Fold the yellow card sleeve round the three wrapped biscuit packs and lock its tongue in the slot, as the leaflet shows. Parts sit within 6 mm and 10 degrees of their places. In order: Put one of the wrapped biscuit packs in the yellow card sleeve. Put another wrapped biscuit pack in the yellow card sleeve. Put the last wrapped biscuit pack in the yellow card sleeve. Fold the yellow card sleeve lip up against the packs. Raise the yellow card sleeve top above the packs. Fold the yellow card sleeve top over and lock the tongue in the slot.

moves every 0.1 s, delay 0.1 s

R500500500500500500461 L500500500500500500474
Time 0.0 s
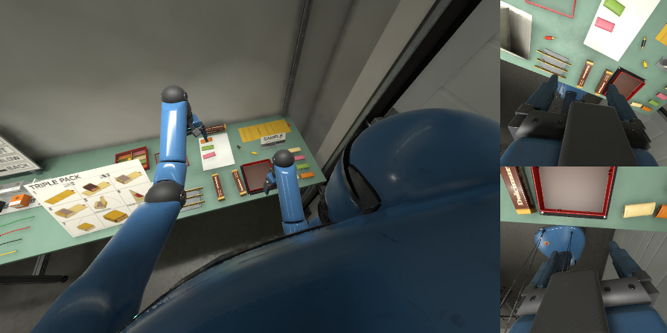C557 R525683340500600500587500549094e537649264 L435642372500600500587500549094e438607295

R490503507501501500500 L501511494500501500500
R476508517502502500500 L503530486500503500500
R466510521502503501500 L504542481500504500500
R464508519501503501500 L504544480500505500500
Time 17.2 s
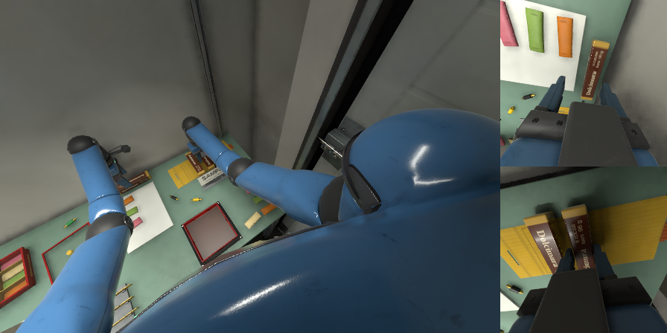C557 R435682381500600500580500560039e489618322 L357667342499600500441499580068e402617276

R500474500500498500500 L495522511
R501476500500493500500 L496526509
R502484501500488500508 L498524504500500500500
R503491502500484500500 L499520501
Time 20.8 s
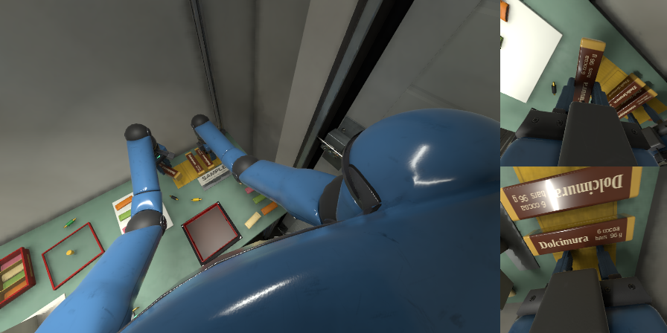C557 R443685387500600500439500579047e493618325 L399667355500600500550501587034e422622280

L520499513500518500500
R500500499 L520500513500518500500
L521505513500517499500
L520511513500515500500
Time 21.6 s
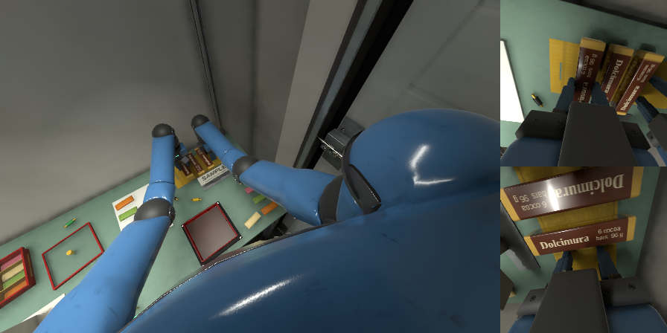C557 R443685387500600500439500579047e492618325 L413677365500600500580500560034e428617286

L500511500500500500505
hold
L500501500
hold
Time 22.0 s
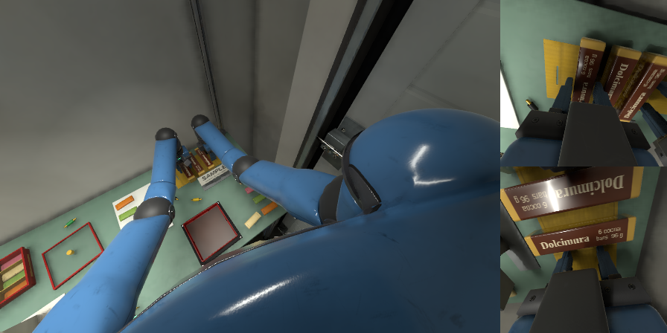C557 R443685387500600500439500579047e493618325 L414682365500600500580500560041e429616287

hold
hold
hold
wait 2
L500485500
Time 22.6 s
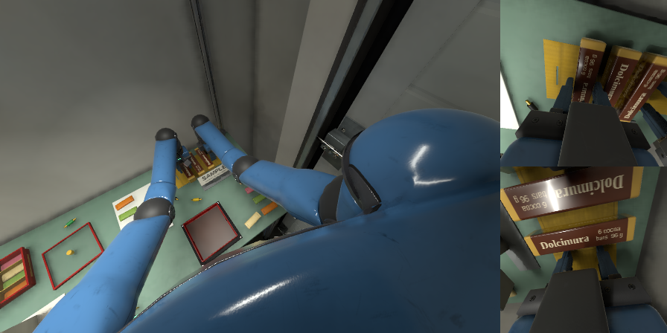C557 R443685387500600500439500579047e493618325 L414682365500600500580500560039e429617287

L500472500
L499474499500506500500
L499484498500513500508
L498491497500516500500
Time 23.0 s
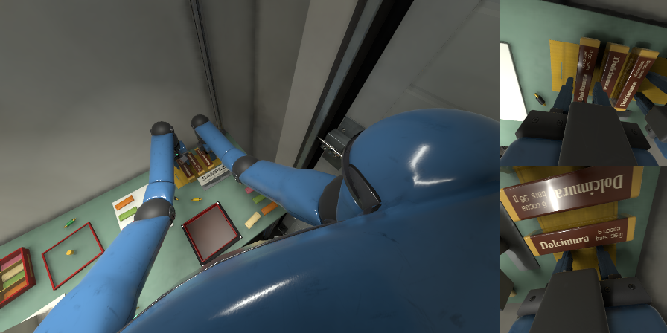C557 R443685387500600500439500579047e493618325 L413673365500600500584500555039e429617287

L497496497499518500500
L496498497499518500500
L496498497500518500500
L496499496500518500500
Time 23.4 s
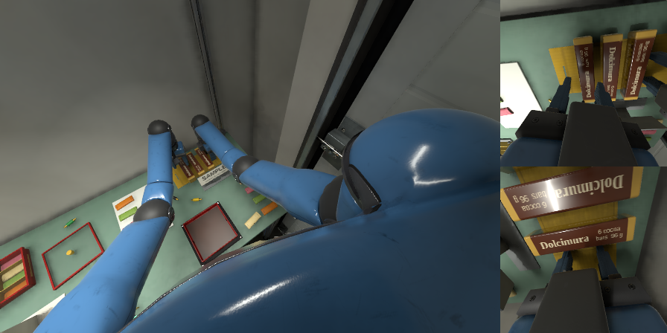C557 R443685387500600500439500579047e493618325 L412671364500600500595500531047e428618286

L496500496500518500500
L496500497500518500500
L496500497500518500500
L496501497500518500500
